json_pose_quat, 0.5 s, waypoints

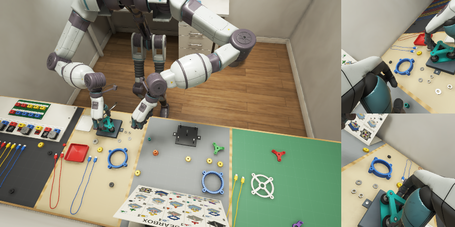R 646 -65 84, 0 -1 -100, 100 0 0, 67, tips 22 13 153, 30 100 154, 6 101 155. L 654 184 151, -1 0 -100, -88 47 1, 18, tips 24 -31 133, 25 -85 135, 9 -54 93. Base. Camera 1069 439 984, -51 -13 -85, -18 98 -4
{"right": {"position": [0.646, -0.065, 0.084], "rotation": [0.003, 0.709, 0.705, -0.001], "gripper": 0.067, "thumb": [0.022, 0.013, 0.153], "index": [0.030, 0.100, 0.154], "middle": [0.006, 0.101, 0.155]}, "left": {"position": [0.654, 0.184, 0.151], "rotation": [0.003, 0.513, -0.858, -0.003], "gripper": 0.018, "thumb": [0.024, -0.031, 0.133], "index": [0.025, -0.085, 0.135], "middle": [0.009, -0.054, 0.093]}, "base": [0.000, 0.000, 0.000]}

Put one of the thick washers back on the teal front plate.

{"right": {"position": [0.646, -0.065, 0.071], "rotation": [0.004, 0.709, 0.705, -0.001], "gripper": 0.053, "thumb": [0.023, 0.034, 0.152], "index": [0.029, 0.087, 0.153], "middle": [0.006, 0.094, 0.153]}, "left": {"rotation": [0.005, 0.508, -0.861, -0.004], "index": [0.026, -0.085, 0.135], "middle": [0.009, -0.054, 0.092]}}
